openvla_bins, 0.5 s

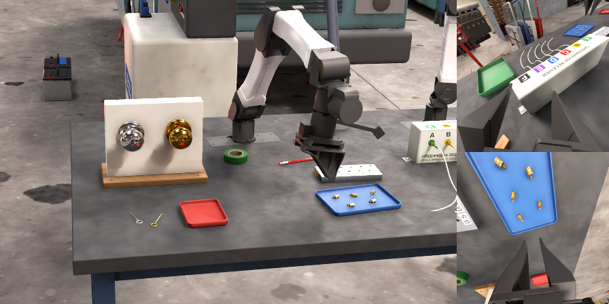R 232 51 1730, -17 95 26, 26 30 -92, 25. L 741 -113 2063, -26 68 -69, -83 20 52, 75. Camera 1603, 3 -92 -39

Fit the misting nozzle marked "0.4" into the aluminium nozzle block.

150 151 120 128 65 144 83 128 128 128 128 128 128 255
